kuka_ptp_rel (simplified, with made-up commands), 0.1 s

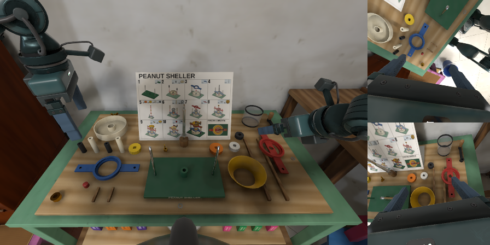R joints 89 81 -89 132 -120 59 49, 461 -285 235, 67 13 -73, 19 -98 0, 110. L joints 128 55 -112 109 -67 93 -18, 409 251 314, 0 0 -100, -94 -35 0, 110. Torso joints 371. Base. Head 0 40. Camera 114 0 549, 77 0 -64, 0 -100 0

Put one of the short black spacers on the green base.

R: PTP_REL {A1 0.03, A2 0.04, A3 0.03, A4 0.01, A5 0.06, A6 0.01, A7 -0.04}
L: PTP_REL {A1 1.04, A2 -0.29, A3 -1.26, A4 -0.01, A5 0.48, A6 -0.53, A7 5.51}
